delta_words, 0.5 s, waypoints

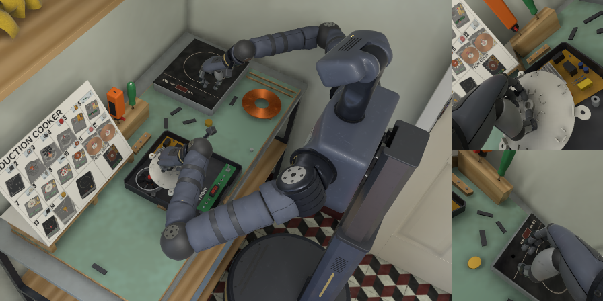R 49 1292 1303, 0 100 0, -93 0 37, 24, tips 15 27 125, 24 66 125, 6 67 125, -10 40 66, -21 39 60. L -63 1345 954, 1 100 0, 87 -1 -49, 9, tips 18 -30 107, 19 -62 108, 6 -45 63, -10 -42 56, -22 -42 51. Base. Camera 2253, 7 79 61, 100 -8 0

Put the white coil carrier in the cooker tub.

R right 0 close 1t500500500i500500500m500500500r500500499l500500500 L right 6 down 18 away 25 ccw 2 close 9t501489494i501511495m500500500r500500500l501500500 B500500500
